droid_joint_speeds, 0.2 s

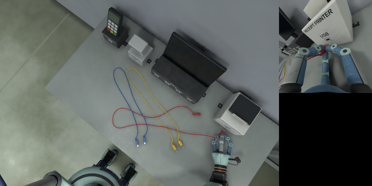R joints 47 73 70 101 77 12, 605 -331 42, 88 45 -16, 4 -41 -91, 7, tips 0 -13 146, 9 4 144, -12 6 146. Torso joints 308. Base. Camera 378 12 1199, 12 12 -99, 61 -79 -2

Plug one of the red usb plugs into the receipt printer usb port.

[0.00, 0.16, -0.46, -0.25, 0.07, 0.36, 1.00, 0.000, 0.000, 0.000, -0.005, -0.004, -0.006, 0.000, 0.000, 0.000, 0.000, 0.000, 0.000, 0.00]
